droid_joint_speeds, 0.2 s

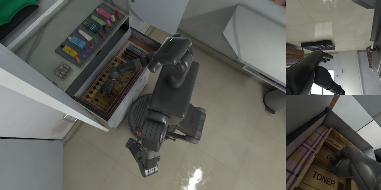R joints 30 16 -48 83 47 -61 -37, 420 -6 584, -1 -6 -100, 26 96 -6, 1, tips 15 40 125, 24 55 126, 7 56 125, -10 43 56, -22 41 51. L joints -10 35 -42 70 50 -110 47, -105 311 546, -92 -21 34, 40 -45 80, 96, tips 15 12 123, 21 -106 124, 4 -106 125, -13 -107 122, -28 -104 102. Torso joints 222. Base. Camera 117 309 1815, 4 -30 -95, -94 -34 7

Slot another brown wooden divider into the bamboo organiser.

[0.00, 0.00, 0.00, -0.01, 0.00, 0.01, -0.01, 0.96, -0.008, -0.044, 0.011, 0.006, 0.030, 0.008, 0.001, 0.023, 0.007, 0.000, 0.000, 0.000, 0.000, 0.000, 0.000, 0.00, 0.00, 0.00, 0.00, 0.00, 0.00, 0.00, 0.00, 0.000, 0.000, 0.000, 0.000, 0.000, 0.000, 0.000, 0.000, 0.000, 0.000, 0.000, 0.000, 0.000, 0.000, 0.000, 0.000, 0.000, 0.000, 0.00]
